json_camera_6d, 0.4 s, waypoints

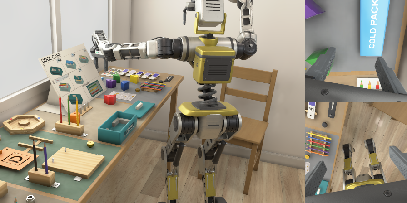R 251 -477 1973, -6 93 36, 98 -2 21, 110. L -323 -212 2052, 1 91 40, -82 -23 53, 70. Base. Camera 654, 6 -93 -36
{"right": {"position": [0.251, -0.477, 1.973], "rotation": [-0.199, -0.367, 0.909, 0.978, -0.020, 0.205], "gripper": 0.110}, "left": {"position": [-0.323, -0.212, 2.052], "rotation": [-0.579, 0.334, -0.744, -0.815, -0.229, 0.532], "gripper": 0.070}, "base": [0.000, 0.000, 0.000]}

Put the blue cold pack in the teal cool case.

{"right": {"position": [0.251, -0.477, 1.973], "rotation": [-0.199, -0.366, 0.909, 0.978, -0.020, 0.206], "gripper": 0.110}, "left": {"position": [-0.361, -0.205, 2.064], "rotation": [-0.368, 0.320, -0.873, -0.929, -0.178, 0.326], "gripper": 0.070}, "base": [0.000, 0.000, 0.000]}
